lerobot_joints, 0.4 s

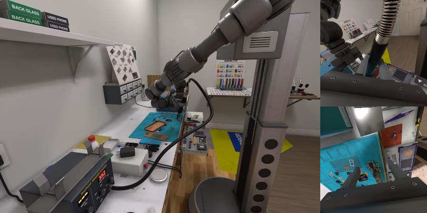R joints 32 47 -66 103 -65 -33 42, 363 -271 139, 1 18 -98, -100 9 0, 80. L joints 53 -12 -98 32 -65 60 141, 337 -143 241, -68 -71 -19, -54 66 -52, 29. Torso joints 915. Base. Camera 329 843 528, 16 -94 -30, -99 -16 -3
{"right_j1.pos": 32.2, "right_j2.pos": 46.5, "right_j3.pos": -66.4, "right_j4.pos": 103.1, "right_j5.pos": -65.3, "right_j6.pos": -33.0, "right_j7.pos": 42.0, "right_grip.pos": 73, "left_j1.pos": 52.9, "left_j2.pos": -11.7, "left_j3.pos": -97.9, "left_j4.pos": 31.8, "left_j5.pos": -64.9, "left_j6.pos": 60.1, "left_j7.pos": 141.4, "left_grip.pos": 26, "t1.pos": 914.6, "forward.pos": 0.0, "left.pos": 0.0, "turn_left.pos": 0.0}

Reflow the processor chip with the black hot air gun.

{"right_j1.pos": 32.2, "right_j2.pos": 46.5, "right_j3.pos": -66.4, "right_j4.pos": 103.1, "right_j5.pos": -65.3, "right_j6.pos": -33.1, "right_j7.pos": 42.0, "right_grip.pos": 73, "left_j1.pos": 51.5, "left_j2.pos": -7.9, "left_j3.pos": -89.0, "left_j4.pos": 38.4, "left_j5.pos": -69.1, "left_j6.pos": 50.8, "left_j7.pos": 141.6, "left_grip.pos": 0, "t1.pos": 915.2, "forward.pos": 0.0, "left.pos": 0.0, "turn_left.pos": 0.0}
